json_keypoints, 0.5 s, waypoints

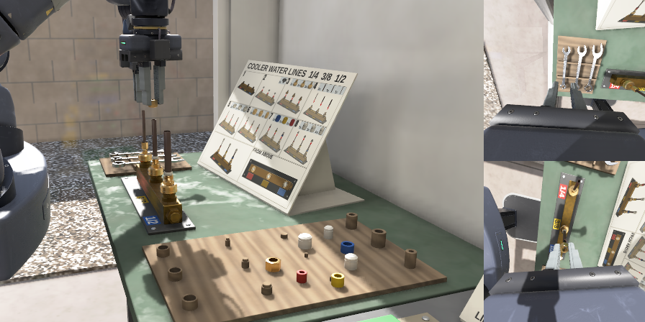R 381 155 992, 0 0 -100, 95 30 0, 16. L 409 492 950, 0 0 -100, 0 -100 0, 24. Base. Camera 195 -843 1131, 34 91 -26, 94 -35 1
{"right": {"points": [380.8, 155.0, 1112.2, 363.9, 150.0, 992.2, 397.7, 160.6, 992.2]}, "left": {"points": [409.3, 492.3, 1070.3, 408.8, 470.2, 950.3, 408.8, 513.9, 950.2]}, "base": [0.0, 0.0, 0.000]}

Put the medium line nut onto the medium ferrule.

{"right": {"points": [381.1, 155.3, 1069.0, 367.0, 150.0, 949.0, 394.7, 160.5, 949.0]}, "left": {"points": [409.3, 492.5, 1070.1, 408.8, 470.4, 950.1, 408.8, 514.2, 950.1]}, "base": [0.0, -0.1, 0.000]}
